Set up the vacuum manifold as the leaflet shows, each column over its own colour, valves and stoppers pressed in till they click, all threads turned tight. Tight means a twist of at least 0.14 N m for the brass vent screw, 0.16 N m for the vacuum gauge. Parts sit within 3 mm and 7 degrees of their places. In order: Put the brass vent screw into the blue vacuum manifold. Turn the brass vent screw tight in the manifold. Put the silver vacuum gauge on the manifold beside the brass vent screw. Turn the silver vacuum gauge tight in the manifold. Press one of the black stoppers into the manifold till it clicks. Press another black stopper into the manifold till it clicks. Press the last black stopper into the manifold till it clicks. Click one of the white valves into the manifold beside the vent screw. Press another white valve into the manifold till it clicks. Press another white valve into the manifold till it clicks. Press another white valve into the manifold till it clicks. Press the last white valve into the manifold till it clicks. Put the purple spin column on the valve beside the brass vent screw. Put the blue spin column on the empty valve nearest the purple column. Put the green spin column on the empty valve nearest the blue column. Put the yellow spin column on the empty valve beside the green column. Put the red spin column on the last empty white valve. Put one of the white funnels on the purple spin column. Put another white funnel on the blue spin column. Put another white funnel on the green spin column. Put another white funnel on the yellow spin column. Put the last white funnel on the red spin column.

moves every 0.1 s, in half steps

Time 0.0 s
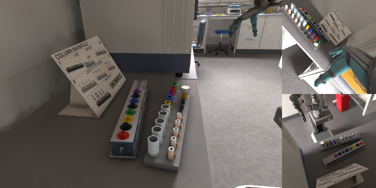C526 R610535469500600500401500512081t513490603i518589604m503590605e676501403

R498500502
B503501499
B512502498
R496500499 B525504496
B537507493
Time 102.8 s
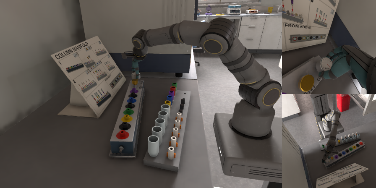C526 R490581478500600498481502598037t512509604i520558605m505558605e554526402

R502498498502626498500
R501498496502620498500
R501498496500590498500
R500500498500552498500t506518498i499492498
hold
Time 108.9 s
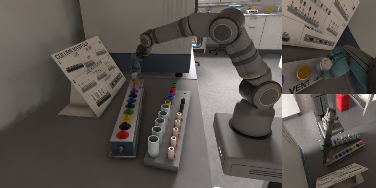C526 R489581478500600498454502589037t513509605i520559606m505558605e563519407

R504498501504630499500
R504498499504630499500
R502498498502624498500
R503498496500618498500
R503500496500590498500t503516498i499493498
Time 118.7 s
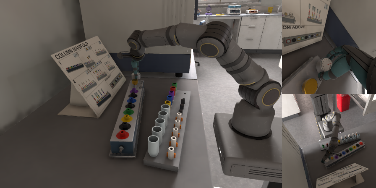C526 R489581478500600499498501600053t513506604i520572606m505572605e554527403

hold
R500488502i500501500
R500476502
R500462502
R500458500
R500464500
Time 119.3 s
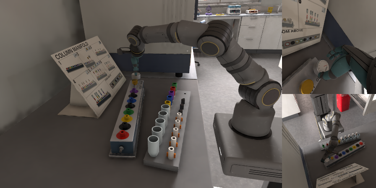C526 R489575478500600500498500600053t513506604i520572606m505572605e555526404

R500476500
R500488502
R500494502
hold
hold
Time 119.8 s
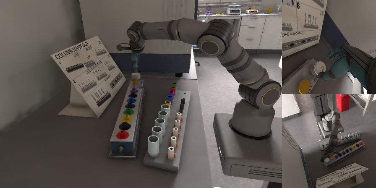C526 R489572478500600499498501600053t513506604i520572606m505572605e555525404

B499500500
B490498501
B476495502
B461492502
B454491502
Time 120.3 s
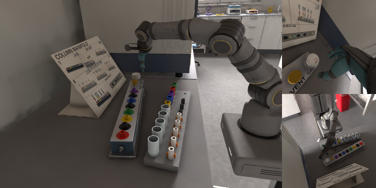C526 R501572477500600499497501600053t513506604i520572606m505572605e564525404

B456491503
B467493502
B483496501
hold
hold
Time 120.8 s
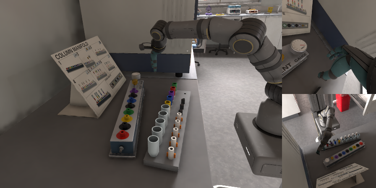C526 R512572477500600499496501600053t513506604i520572606m505572605e579526403

hold
hold
hold
hold
R505492493500490500500t500502500i500499500m500498500
R512484483500476500500t500506500i500496500m500495500
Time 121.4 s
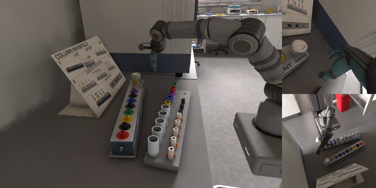C526 R512572477500600499496501600053t513506604i520572606m505572605e579525403

R525484467500450500500
R537492452500430500500t500505500i500496500m500495500
R544502441500416500500t500504500i500496500m500496500
R545510437500410500500t500501500i500499500m500499500
R545514435500408500500t500507499i500496499m500497499
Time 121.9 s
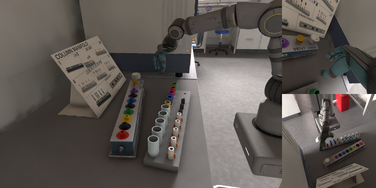C526 R519570468500600500454500589041t513513604i520567606m505566605e600511403

R545516435500410500500t500501500i500499500m500499500
R545516435500410500500t500507499i500495499m500496499
R545516437500410500500t500498500i500499500m500500501
R544518439500410500500
R545520437498410498500
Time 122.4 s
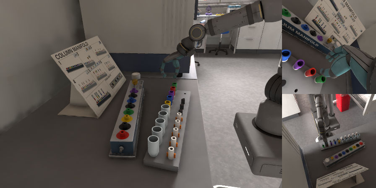C526 R528574453500600501408500539034t513517604i520563605m505563605e622507412

R545522437498408498500e549506541
R545522437498408500500
R542526441498414500500
R537528448498422500500
R527526461500440500500
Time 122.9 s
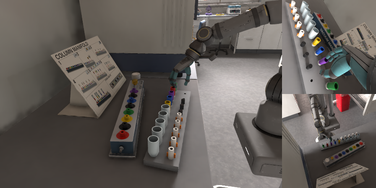C526 R539580439500600500405500468037t513514604i520564605m505564605e631509421

R518522474500460500500
R510514487
hold
hold
hold
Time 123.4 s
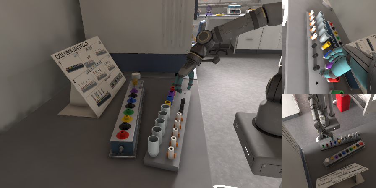C526 R541583435500600500412500452037t513514604i520564605m505564605e632510424

R498520502t500502501i500498501m500497500
R498542502t500504501i500496501m500495500
R498558502i500495500m500495500
R500558502t500505500i500493500m500494500
R500548500t500506500i500493500m500494500
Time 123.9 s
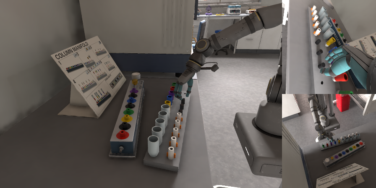C526 R541592435500600500412500452026t513519605i520558606m505558606e629510426

R500536500i500494500m500494500
Rt500505500i500493500m500494500
Rt500505500i500493500m500494500
R498502502500498500500t500506500i500493500m500494500
Rt500506499i500493499m500494499
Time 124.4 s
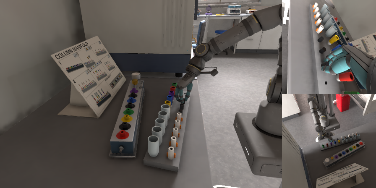C526 R541596435500600500412500452011t513526605i520549606m505549606e627511428

Rt500502499i500497499m500498499
Rt500508498i499495498m500497498
Rt501514495i498493497m499495497
R500498500t501518493i498491496m499493496
R500484500t502517494
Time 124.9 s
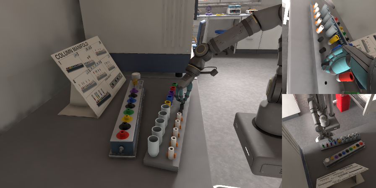C526 R541596435500600500412500452008t513528604i520548606m505548605e627511428

R498466502i498490497m500492497
R494438501
R484416502
R457406504500496498500
R428408507500492500500e450500499
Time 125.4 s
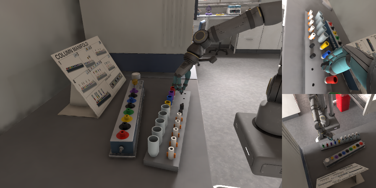C526 R537580436500600500413500451008t513527604i521547606m505548605e628510423

R406426506500488500500e439516546
R398448507500488500500e438536585
R392472510500488500500
R378488508500486500500
R368500507500486500500
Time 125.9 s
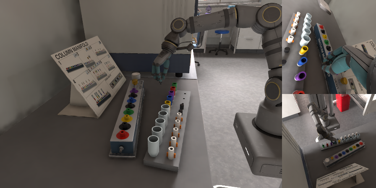C526 R514571438500600500418500442008t513527604i521547606m505548605e612517437

R362512508500484500500
R370524507500486502500
R384532505502488502500
R411536502502490502500
R441532500i497490495
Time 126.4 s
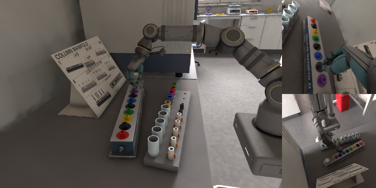C526 R489576439501600500424501435008t513527604i520547606m505548605e584536442

R469526502500496502500
hold
hold
hold
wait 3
R498498500
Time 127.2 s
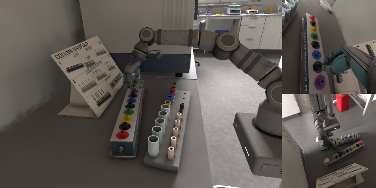C526 R486579440500600500425500434008t513527604i519548605m505548605e580541441

hold
hold
R500498500
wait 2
R500502498
R501506496
R503510496
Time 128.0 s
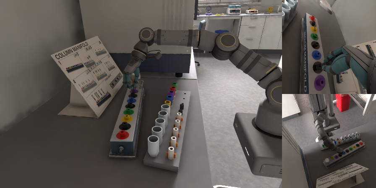C526 R486579439500600500425500434008t513527604i519548605m505548605e580541441

R502514498
R500518500
R500520500
R500516500
R502510500
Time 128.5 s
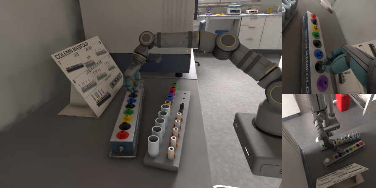C526 R486583439500600500425500434008t513527604i519548605m505548605e580541442

R502502500
R500498500
hold
hold
hold
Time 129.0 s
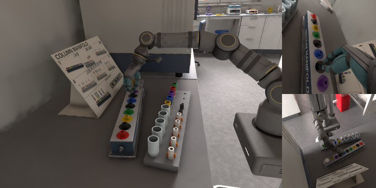C526 R486583439500600500425500434008t513527604i519548605m505548605e580541442

Rt501508498i500495499m500496498
Rt501500500i500499500m500499500
Rt500499500i500501500m500501500
R502496500t500499500i499502500m500502500
R502486500t500498500i499502500m500503500
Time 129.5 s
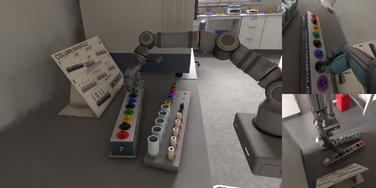C526 R486583439500600500425500434012t513525605i520550606m505550606e580541442

R500474502t500498500i499503500m500503500
R500470502t500496500i500506500m500507500
R498476502t500498500m500505500
R500486502t500499500
Rt500501500
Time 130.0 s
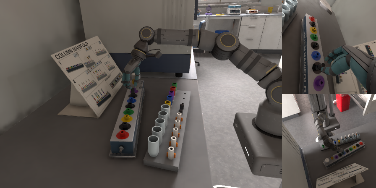C526 R486578439500600500425500434021t513522605i519556606m505556606e579541441

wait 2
Rt500506500i501493500m500494500
hold
Ri500492499m500494500
Rt500505500i500492499m500494500
Rt500505500i500493500m500494500
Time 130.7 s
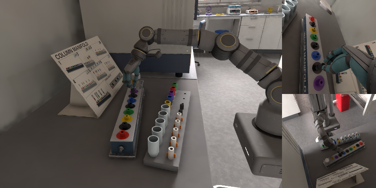C526 R486578439500600500425500434009t513528605i520549606m505550606e579541441

R500500500t500505500i500494500m500494500
R500506500t500505499m500494499
R500510500t500504500m500498499
R500514502t500505499i499497499m500497499
R500516502t500505498m500497498
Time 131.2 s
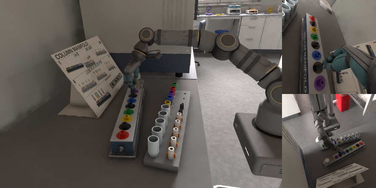C526 R486579439500600500425500434000t513534605i520542606m506543605e580541441

R500516500t500506498i499495498m500497499
R500520500
hold
R500516502
R498502502
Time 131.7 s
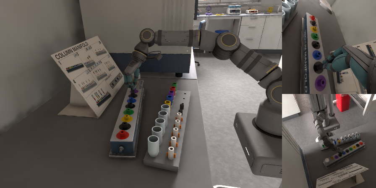C526 R486580439499600500425499434000t512533605i520541605m505540603e580541442

R498488502
R498486502
R500488502i499497499
Ri499499499
Rm499498499
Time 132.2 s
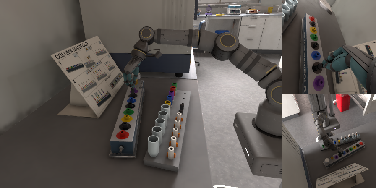C526 R486578439500600500425500434000t513535604i521541605m506541605e579541441

R500498500
hold
hold
R500500500t500503499i499498500m500499500
R500506500
R500512500
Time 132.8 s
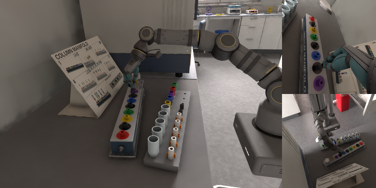C526 R486578439500600500425500434000t513535604i520542606m505542605e579541441

R502514500m500498499
R502514502
R500516502t501505498i499497499
R500522502i499495498
R500526502t501506498
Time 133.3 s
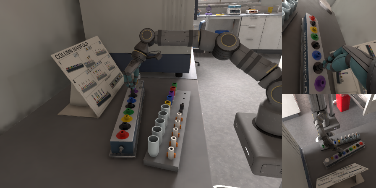C526 R486580439499600500425499434000t512534604i520541605m505540604e580541442

R500530502
R498530502
R498524502
R497504504
R497486504
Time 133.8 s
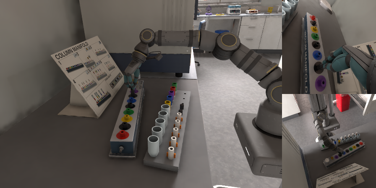C526 R486580439500600500425500434000t512534604i520540605m505540604e580541442

R497482504
Ri499498499
Ri499499499m500498499
hold
hold
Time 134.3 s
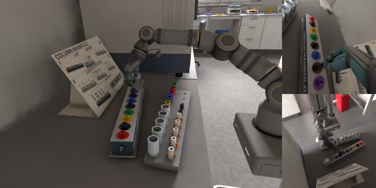C526 R486578439500600500425500434000t513535604i520541605m505541605e579541441

R510490497m500499499
R523480493500502500500t500499500i500504501m500504500
R554476485500506500500t500488501i502514502m501515501
R582484477500510500500t500480501i502521501m501521501
R607496470500514500500t500481500i500519499m500519500
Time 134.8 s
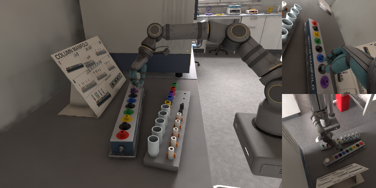C526 R494575437500600500423500436014t513526605i521552606m506553606e589533444

R617504467500514500500i499512499
R622512464500514500500
R622516464500514498500i499502500
R622520464498514498500
R617524467498514498500
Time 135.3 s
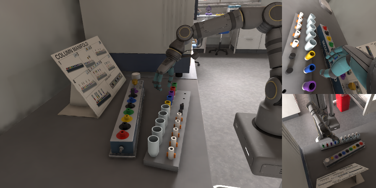C526 R522577429499600500416499446038t513514604i520564605m506564605e617516438

R603526471498512498500
R586526475500510498500
R559522482
R536518489498504498500
R517512496
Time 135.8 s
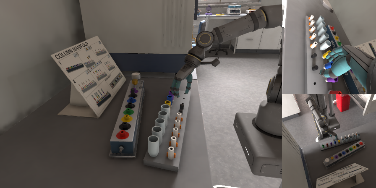C526 R537582424500600500412500452038t513514604i520564605m506565605e633513431

hold
R500500500500500500500
hold
hold
R500522500t500503500i500497500m500498500
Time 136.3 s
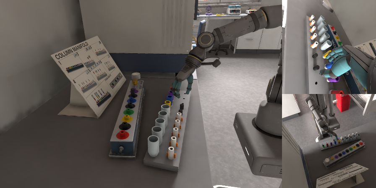C526 R538583424500600500412500452038t513514604i520564605m506564605e634513431

R500542500t500505500i500495500m500496500
R500558500t500505500m500496500
R498558502t500505500i500495500m500496500
R498548502t500504500i500495500m500496500
R498536500t500504500i500495500m500496500
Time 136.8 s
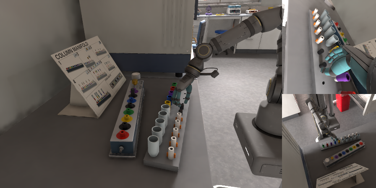C526 R538594424500600500412500452024t513521604i520557605m506559605e630514434

R500520500t500504500i500495500m500496500
Rt500504500i500495500m500496500
Rt500504500i500495500m500496500
Rt500504500i500495500m500496500
Rt500504500i500495500m500496500
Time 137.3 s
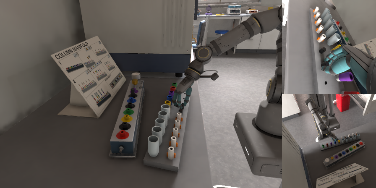C526 R538596424500600500412500452013t513526605i520550606m506553605e629514434

Rt500505500i500494500m500495500
Rt500499500i500500499
Rm500495500
Rt500506498i499495498m500499499
R498502502t501513496i499492498m500498498
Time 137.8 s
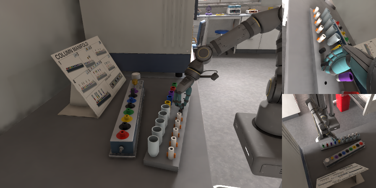C526 R538595424500600500412500452011t513525605i520549605m506549605e629514434

Rt501516496i499491499m499497498
Rt502514496i498492498
Rm499495498
R500502500t503513496i497491497
Rt503514495i498490496m500494497
